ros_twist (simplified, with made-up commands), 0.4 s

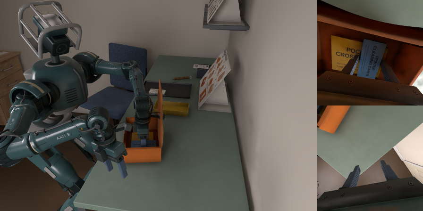R 512 -378 912, 18 3 -98, 93 -33 16, 60. L 504 -101 813, 0 0 -100, 35 -94 0, 64. Base. Camera 823 -901 1506, -26 83 -50, 96 30 0

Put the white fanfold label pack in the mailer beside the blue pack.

right_twist: {linear: {x: 0.000, y: 0.000, z: 0.000}, angular: {x: 0.00, y: 0.00, z: 0.00}}
right_gripper: {position: 0.060}
left_twist: {linear: {x: -0.011, y: -0.003, z: 0.075}, angular: {x: 0.00, y: 0.00, z: 0.00}}
left_gripper: {position: 0.064}
cmd_vel: {linear: {x: 0.000, y: 0.000}, angular: {z: 0.000}}
